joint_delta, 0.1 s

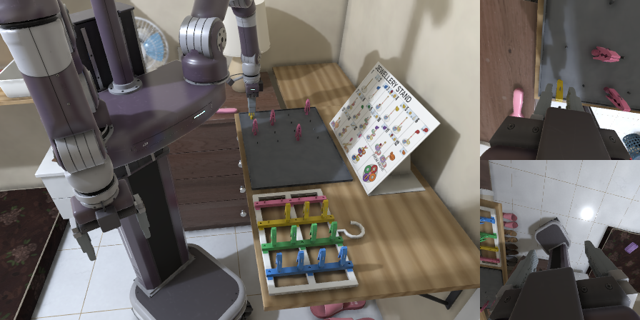R joints 21 23 2 147 1 7 -2, 279 -269 272, 1 0 -100, -34 -94 0, 94. L joints 111 44 56 64 0 16 -65, -74 536 63, 0 1 -100, 72 -69 -1, 30. Torso joints 885. Base. Camera 743 -407 802, -53 56 -63, 74 67 -3

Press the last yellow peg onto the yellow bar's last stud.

L499500500500499500501470 B500500500
